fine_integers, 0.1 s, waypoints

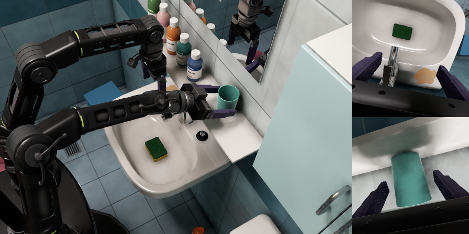R 689 -24 1148, 90 -8 -43, 9 100 0, 90. L 549 199 1067, 0 0 -100, 0 100 0, 110. Camera 212 -549 2028, 29 50 -81, 87 -48 1
68917,-2421,114802,897,20115,-578,9000,54949,19894,106686,0,31400,-8,11000

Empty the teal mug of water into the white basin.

70055,-2574,114301,957,20052,-493,5600,54892,19831,106705,0,31397,2,11000
